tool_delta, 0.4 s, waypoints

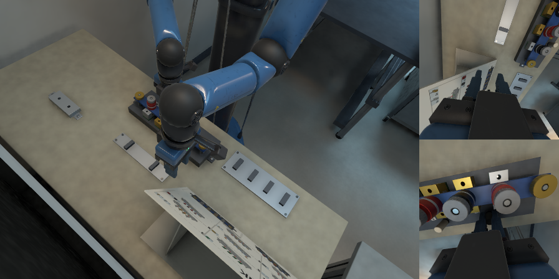R -42 737 599, 0 100 0, -78 0 62, 14. L -1 586 295, 0 100 0, 55 0 83, 34. Base. Camera 1588, 11 84 53, 99 -13 0

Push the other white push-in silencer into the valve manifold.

R499500497500499500493 L500499500500500500500 B500500500
